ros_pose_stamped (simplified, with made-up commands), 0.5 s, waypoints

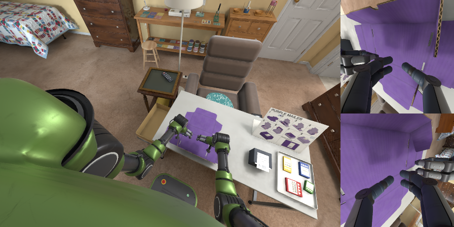R 507 -22 801, 12 69 -71, -12 72 68, 13, tips 0 -16 146, 12 14 147, -12 14 147. L 494 71 805, 11 -56 -82, 7 83 -55, 19, tips 0 18 145, 12 -18 146, -12 -17 146. Base. Camera 96 30 1713, 48 24 -84, 44 -90 0
right_pose: {position: {x: 0.5067, y: -0.0223, z: 0.8005}, orientation: {x: -0.035, y: 0.924, z: 0.372, w: 0.080}}
right_gripper: {position: 0.0126}
right_thumb: {thumb_x: 0.0000, thumb_y: -0.0159, thumb_z: 0.1458}
right_index: {index_x: 0.0115, index_y: 0.0139, index_z: 0.1468}
right_middle: {middle_x: -0.0115, middle_y: 0.0139, middle_z: 0.1468}
left_pose: {position: {x: 0.4945, y: 0.0711, z: 0.8048}, orientation: {x: 0.017, y: 0.955, z: -0.290, w: 0.062}}
left_gripper: {position: 0.0189}
left_thumb: {thumb_x: 0.0000, thumb_y: 0.0184, thumb_z: 0.1455}
left_index: {index_x: 0.0115, index_y: -0.0179, index_z: 0.1464}
left_middle: {middle_x: -0.0115, middle_y: -0.0174, middle_z: 0.1463}
base: {forward: 0.0000, left: 0.0000, turn_left: 0.000}

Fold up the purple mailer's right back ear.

right_pose: {position: {x: 0.5146, y: -0.0841, z: 0.8055}, orientation: {x: -0.023, y: 0.951, z: 0.309, w: 0.020}}
right_gripper: {position: 0.0382}
right_thumb: {thumb_x: 0.0000, thumb_y: -0.0320, thumb_z: 0.1458}
right_index: {index_x: 0.0115, index_y: 0.0302, index_z: 0.1469}
right_middle: {middle_x: -0.0115, middle_y: 0.0302, middle_z: 0.1469}
left_pose: {position: {x: 0.4962, y: 0.0435, z: 0.7943}, orientation: {x: 0.026, y: 0.954, z: -0.284, w: 0.094}}
left_gripper: {position: 0.0195}
left_thumb: {thumb_x: 0.0000, thumb_y: 0.0187, thumb_z: 0.1449}
left_index: {index_x: 0.0115, index_y: -0.0185, index_z: 0.1463}
left_middle: {middle_x: -0.0115, middle_y: -0.0181, middle_z: 0.1462}
base: {forward: -0.0001, left: 0.0000, turn_left: 0.000}
